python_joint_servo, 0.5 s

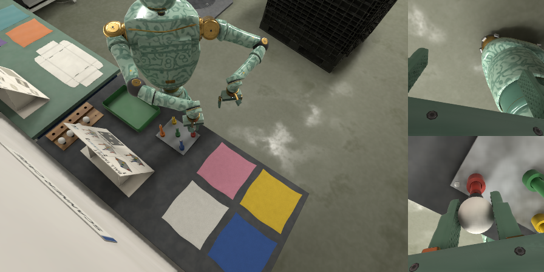R joints 82 -10 -99 61 110 -94 100, 460 97 100, -1 0 -100, 0 -100 0, 35. L joints 28 74 -45 128 95 -99 79, 322 340 100, 0 0 -100, 0 -100 0, 110. Torso joints 368. Base. Camera 1107 8 1227, -46 11 -88, 16 99 4
right.servo_j([1.433, -0.167, -1.722, 1.060, 1.916, -1.635, 1.747])
right.gripper.move(0.035)
left.servo_j([0.491, 1.293, -0.790, 2.234, 1.664, -1.735, 1.384])
left.gripper.move(0.110)
torso.move(0.368)
base.move(0.000, 0.000, 0.000)

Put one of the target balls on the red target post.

right.servo_j([1.418, -0.170, -1.726, 1.047, 1.901, -1.621, 1.736])
right.gripper.move(0.000)
